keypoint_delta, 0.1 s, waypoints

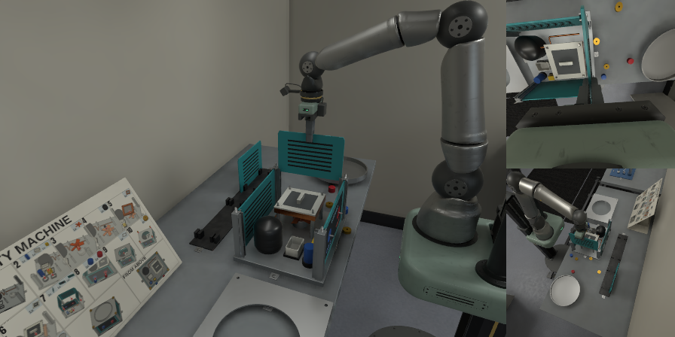R 165 377 965, 0 100 -1, 42 1 91, 4. Base. Camera 671, -2 44 90, 100 5 0

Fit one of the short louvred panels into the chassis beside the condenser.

R500508499502500506498500498 B500500500
